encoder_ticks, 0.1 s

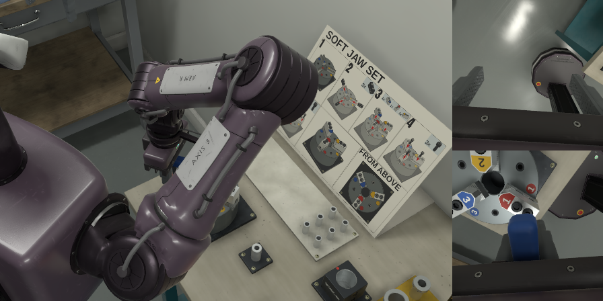R joints 138 17 -126 128 -48 25 -84, 349 -57 1042, 0 0 -100, -98 -17 0, 19. L joints -25 145 26 89 -78 49 120, 495 347 1213, 0 0 -100, 0 -100 0, 110. Torso joints 776. Base. Camera -191 -500 1973, 55 31 -78, 51 -86 1
3614,2240,613,3500,1504,2333,1087,19,1766,3703,2348,3063,1162,2600,3417,110,776,0,0,2048

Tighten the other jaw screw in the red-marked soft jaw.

3584,2259,640,3499,1465,2315,1400,0,1765,3701,2349,3066,1163,2597,3419,110,778,0,0,2048
